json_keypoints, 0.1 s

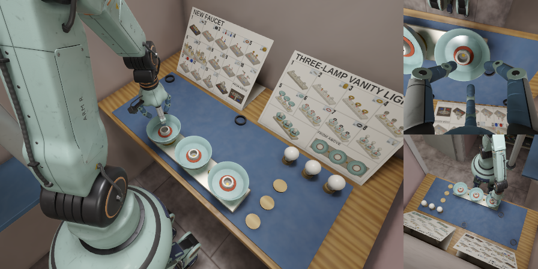R 278 195 151, -1 0 -100, 35 94 0, 58, tips 0 -38 146, 32 18 146, -31 18 146. Base. Camera 41 -279 743, 39 42 -82, 69 -72 -4
{"arm": {"points": [278.8, 195.6, 271.2, 264.7, 159.1, 151.4, 291.8, 231.7, 151.1], "thumb": [0.0, -37.6, 146.1], "index": [31.7, 18.3, 146.2], "middle": [-31.2, 18.1, 145.9]}, "base": [0.0, 0.0, 0.000]}

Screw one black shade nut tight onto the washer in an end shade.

{"arm": {"points": [296.3, 221.8, 283.2, 294.0, 180.4, 163.4, 297.6, 262.4, 163.1], "thumb": [0.0, -38.9, 147.1], "index": [34.5, 19.3, 146.4], "middle": [-33.9, 19.2, 146.1]}, "base": [-0.1, 0.0, 0.000]}
